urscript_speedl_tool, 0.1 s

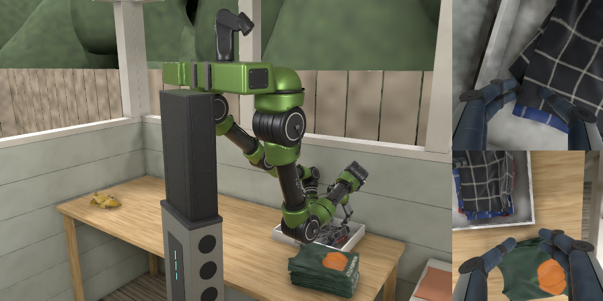R 447 672 1434, 9 99 11, 79 0 -61, 34, tips 0 -26 145, 12 25 147, -12 25 147. L 448 816 1725, 30 95 -7, -42 7 -91, 35, tips 0 27 145, 12 -26 146, -12 -26 147. Base. Camera 1659, -1 25 97, 100 2 0

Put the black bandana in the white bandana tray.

speedl(in_tool([0.000, 0.000, 0.000, 0.00, 0.00, 0.00]), a=5) # right
rq_move(185) # right
set_thumb([0.000, 0.000, 0.000]) # right
set_index([0.000, 0.000, 0.000]) # right
set_middle([0.000, 0.000, 0.000]) # right
speedl(in_tool([0.000, 0.000, 0.000, 0.00, 0.00, 0.00]), a=5) # left
rq_move(183) # left
set_thumb([0.000, 0.000, 0.000]) # left
set_index([0.000, 0.000, 0.000]) # left
set_middle([0.000, 0.000, 0.000]) # left
set_base([0.000, 0.000, 0.00])
